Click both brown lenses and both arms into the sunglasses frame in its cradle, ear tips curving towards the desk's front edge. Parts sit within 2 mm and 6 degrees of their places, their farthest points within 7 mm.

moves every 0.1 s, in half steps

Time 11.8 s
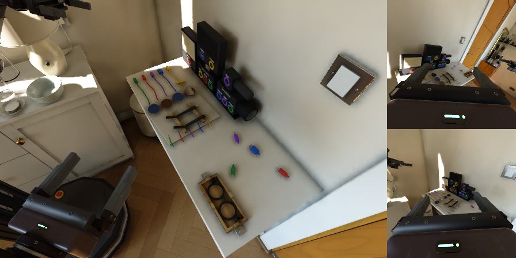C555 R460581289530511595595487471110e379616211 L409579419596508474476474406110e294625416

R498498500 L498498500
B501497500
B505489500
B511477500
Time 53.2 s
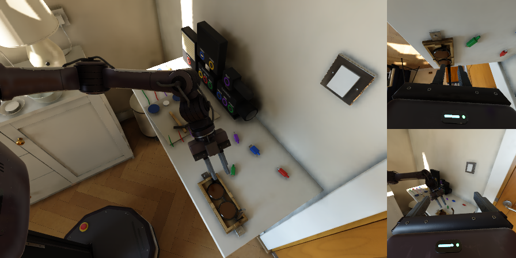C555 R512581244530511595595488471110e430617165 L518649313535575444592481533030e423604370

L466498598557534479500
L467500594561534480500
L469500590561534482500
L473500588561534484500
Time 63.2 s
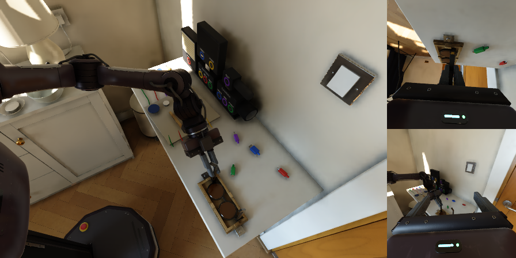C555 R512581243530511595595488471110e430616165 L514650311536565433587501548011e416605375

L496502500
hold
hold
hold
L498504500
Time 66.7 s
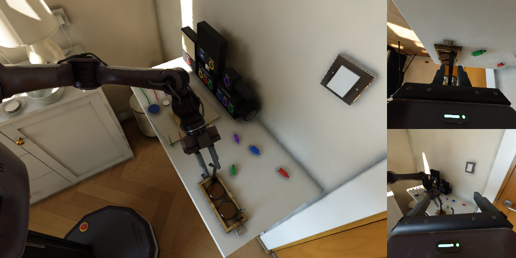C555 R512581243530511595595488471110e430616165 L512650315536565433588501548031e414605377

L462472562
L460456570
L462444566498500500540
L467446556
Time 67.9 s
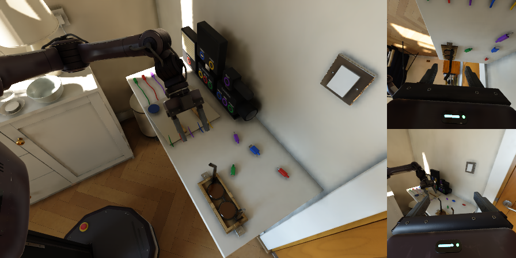C555 R512581243530511595595488471110e430616165 L500635337536564432588501548071e402598389

hold
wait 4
L498498502
hold
hold
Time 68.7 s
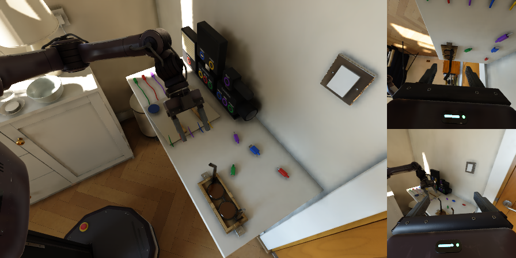C555 R512581243530511595595488471110e430616165 L501635337536564432588501548071e402598389

hold
hold
hold
hold
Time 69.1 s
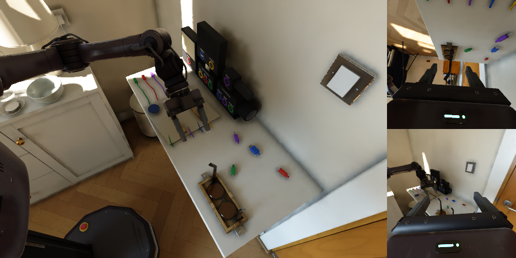C555 R512581243530511595595488471110e430616165 L501635337536564432588501548071e402598389

hold
hold
hold
hold
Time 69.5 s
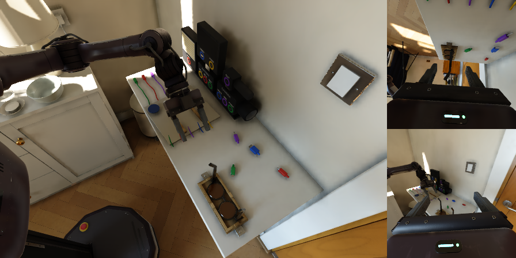C555 R512581243530511595595488471110e430616165 L501635337536564432588501548071e402598389

done
